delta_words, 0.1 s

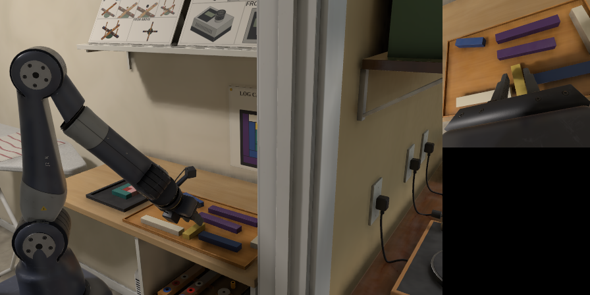R -94 542 1021, 36 75 55, 84 0 -55, 33. Base. Camera 591, -1 31 95, 100 3 0

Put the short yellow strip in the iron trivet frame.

R down 6 B500500500
